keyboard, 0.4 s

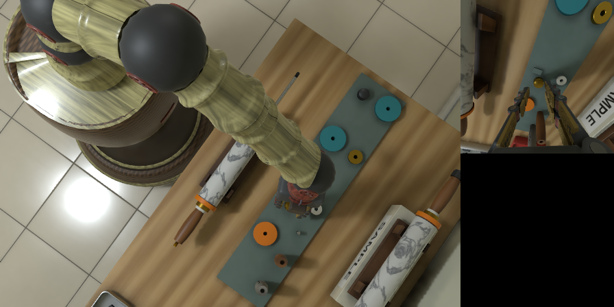R 131 1287 2, -4 98 -21, 98 0 -22, 36. Base. Camera 1352, -1 100 9, 100 1 0

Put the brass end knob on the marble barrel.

> d3 f27 w2
